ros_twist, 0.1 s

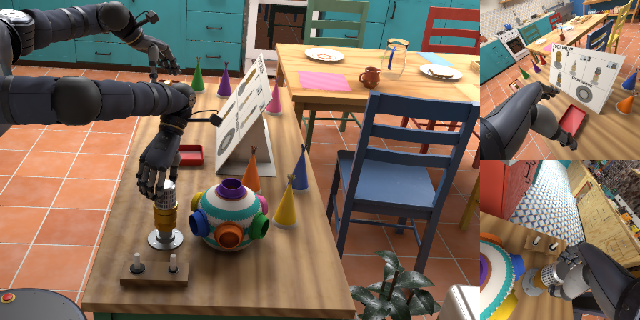R 533 -45 951, 0 0 -100, -28 -96 0, 52, tips 15 13 125, 21 80 126, 4 80 126, -12 80 122, -28 82 109. L 459 312 1099, 34 -14 -93, -38 -93 0, 96, tips 15 12 123, 21 -106 124, 4 -106 125, -13 -107 122, -28 -104 102. Base. Camera 742 -1024 1615, -3 87 -50, 99 8 7

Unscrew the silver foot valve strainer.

right_twist: {linear: {x: -0.005, y: 0.001, z: -0.001}, angular: {x: -0.01, y: -0.01, z: -2.09}}
right_gripper: {position: 0.052}
right_thumb: {thumb_x: 0.000, thumb_y: 0.000, thumb_z: 0.000}
right_index: {index_x: 0.000, index_y: 0.000, index_z: 0.000}
right_middle: {middle_x: 0.000, middle_y: 0.000, middle_z: 0.000}
right_ring: {ring_x: 0.000, ring_y: 0.000, ring_z: 0.000}
right_little: {little_x: 0.000, little_y: 0.000, little_z: 0.000}
left_twist: {linear: {x: 0.000, y: 0.000, z: 0.000}, angular: {x: 0.00, y: 0.00, z: 0.00}}
left_gripper: {position: 0.096}
left_thumb: {thumb_x: 0.000, thumb_y: 0.000, thumb_z: 0.000}
left_index: {index_x: 0.000, index_y: 0.000, index_z: 0.000}
left_middle: {middle_x: 0.000, middle_y: 0.000, middle_z: 0.000}
left_ring: {ring_x: 0.000, ring_y: 0.000, ring_z: 0.000}
left_little: {little_x: 0.000, little_y: 0.000, little_z: 0.000}
cmd_vel: {linear: {x: 0.000, y: 0.000}, angular: {z: 0.00}}
